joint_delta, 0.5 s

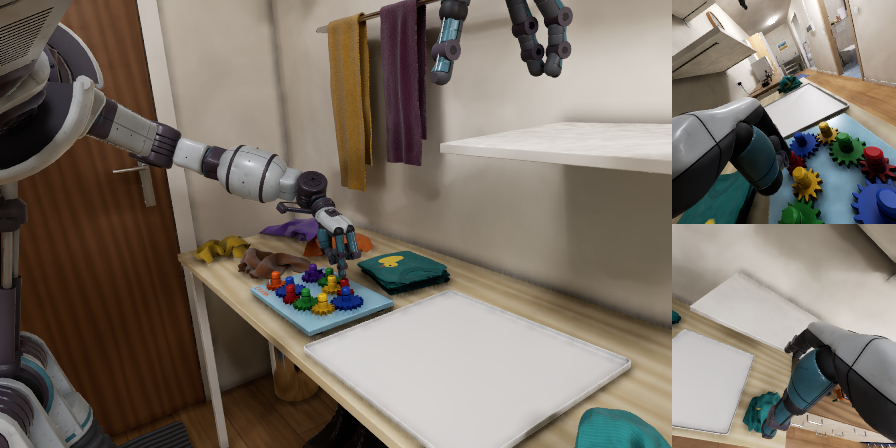R joints 127 77 -93 124 80 -80 48, 567 -353 525, 0 0 -100, 100 0 0, 119, tips 21 -14 152, 30 130 154, 6 130 155. L joints 61 62 -75 94 131 -46 -77, 588 230 82, -3 -34 -94, -22 92 -33, 0, tips 30 -54 100, 26 -60 153, 9 -54 93. Torso joints 550. Camera 165 -845 518, 35 90 -26, 92 -38 -8

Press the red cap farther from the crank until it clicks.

R499496499496499501500500t500500500i500500500 L485487505480502500483500t500500500i499498501m500500500
